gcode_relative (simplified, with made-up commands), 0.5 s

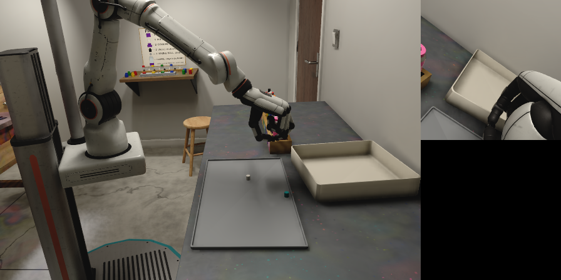R 583 -339 118, 8 -4 -100, 94 -34 9, 0, tips 25 51 154, 26 79 157, 9 64 89, -14 60 80, -31 59 72. Base. Camera 142 -1244 517, 23 90 -36, 96 -27 -6

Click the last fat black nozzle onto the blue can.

G91 G1 X55.1 Y107.0 Z23.9 A0.3 B0.0 C-1.9 S0.0
